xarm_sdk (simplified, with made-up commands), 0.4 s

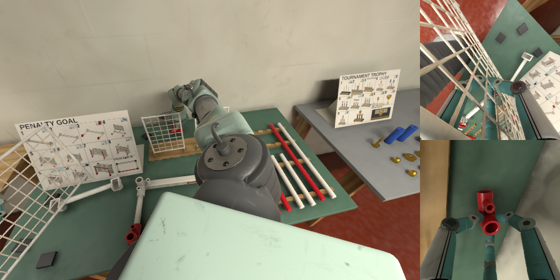R 429 -765 55, 20 -21 -96, 22 -94 25, 27, tips 0 -22 146, 18 10 146, -19 11 146. L 525 -79 334, 0 0 -100, 100 7 0, 0, tips 0 6 146, 6 -1 146, -4 -1 146. Base. Head -74 46. Camera 49 -82 714, 19 -67 -72, -96 -27 0
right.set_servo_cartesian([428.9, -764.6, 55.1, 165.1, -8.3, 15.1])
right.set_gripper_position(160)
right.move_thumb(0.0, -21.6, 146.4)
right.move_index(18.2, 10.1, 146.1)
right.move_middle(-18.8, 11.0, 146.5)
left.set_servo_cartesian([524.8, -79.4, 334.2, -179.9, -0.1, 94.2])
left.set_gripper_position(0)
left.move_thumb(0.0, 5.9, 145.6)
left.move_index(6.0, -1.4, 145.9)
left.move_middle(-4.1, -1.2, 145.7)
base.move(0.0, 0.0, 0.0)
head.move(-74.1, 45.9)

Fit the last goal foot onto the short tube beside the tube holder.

right.set_servo_cartesian([428.1, -759.1, 129.3, 165.6, -8.4, 11.9])
right.set_gripper_position(74)
right.move_thumb(0.0, -14.1, 143.4)
right.move_index(8.5, 5.3, 141.8)
right.move_middle(-8.4, 5.3, 141.8)
left.set_servo_cartesian([524.8, -79.4, 334.5, -179.9, -0.1, 94.2])
left.set_gripper_position(143)
left.move_thumb(0.0, -13.2, 133.8)
left.move_index(-20.2, 11.8, 126.0)
left.move_middle(20.7, 12.1, 125.7)
head.move(-74.0, 45.9)
